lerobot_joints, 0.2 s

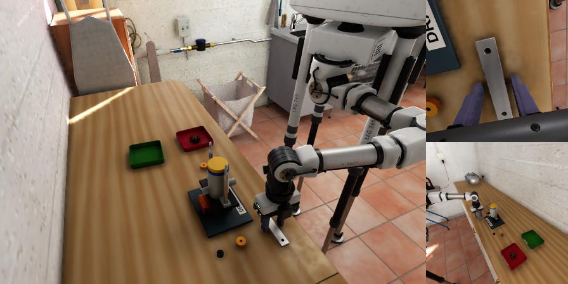R joints -69 95 94 113 87 85 70, 687 104 940, 0 0 -100, -92 39 0, 40. Torso joints 687. Base. Camera 1114 306 1561, -57 -57 -60, -70 72 -2
{"j1.pos": -69.3, "j2.pos": 94.6, "j3.pos": 93.7, "j4.pos": 112.6, "j5.pos": 87.1, "j6.pos": 84.6, "j7.pos": 69.9, "grip.pos": 37, "t1.pos": 686.5, "forward.pos": 0.0, "left.pos": 0.0, "turn_left.pos": 0.0}

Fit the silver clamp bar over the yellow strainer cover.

{"j1.pos": -69.3, "j2.pos": 94.7, "j3.pos": 93.6, "j4.pos": 112.6, "j5.pos": 87.0, "j6.pos": 84.7, "j7.pos": 70.4, "grip.pos": 0, "t1.pos": 686.5, "forward.pos": 0.0, "left.pos": 0.1, "turn_left.pos": 0.0}
